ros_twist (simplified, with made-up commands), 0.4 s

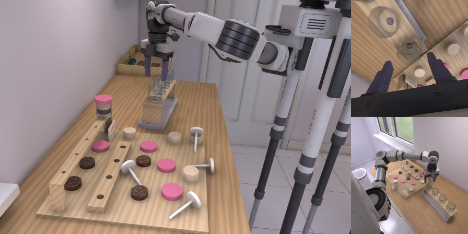R 670 5 203, 0 0 -100, -86 51 0, 64. Base. Camera 564 1036 515, 2 -91 -42, -100 -5 7

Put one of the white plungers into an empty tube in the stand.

twist: {linear: {x: 0.000, y: 0.000, z: 0.000}, angular: {x: 0.00, y: 0.00, z: 0.00}}
gripper: {position: 0.064}
cmd_vel: {linear: {x: -0.022, y: -0.044}, angular: {z: 0.256}}
